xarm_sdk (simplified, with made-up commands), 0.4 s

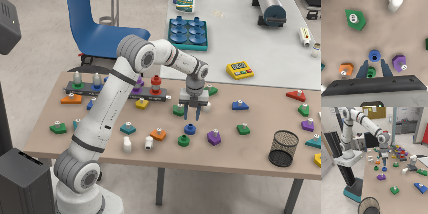R 624 -102 78, 0 0 -100, 48 -88 0, 36. Base. Camera -646 -695 1109, 70 41 -58, 54 -84 5
arm.set_servo_cartesian([623.8, -102.4, 78.2, 179.9, -0.2, 28.7])
arm.set_gripper_position(278)
base.move(0.0, 0.0, 0.0)

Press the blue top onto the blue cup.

arm.set_servo_cartesian([624.1, -102.6, 39.1, 179.9, -0.2, 28.6])
base.move(-0.2, 0.0, 0.0)
